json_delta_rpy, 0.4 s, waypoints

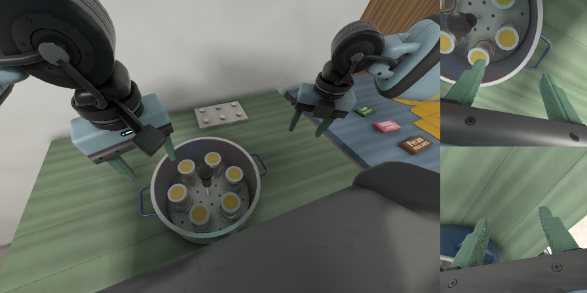R 400 -362 182, 0 0 -100, -62 -78 0, 61. L 382 42 248, 0 0 -100, -23 97 0, 68. Base. Camera 186 -26 502, 58 -21 -78, -34 -94 0

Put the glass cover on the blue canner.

{"done": true}
